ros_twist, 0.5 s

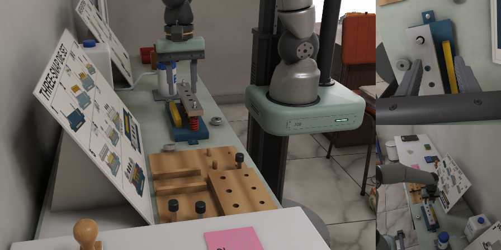R 219 -375 89, 11 2 -99, -11 -99 -3, 44. Camera 1103 -512 421, -89 15 -43, 17 98 -1

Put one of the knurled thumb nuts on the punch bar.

twist: {linear: {x: 0.167, y: -0.082, z: -0.038}, angular: {x: 0.04, y: -0.38, z: -0.39}}
gripper: {position: 0.044}
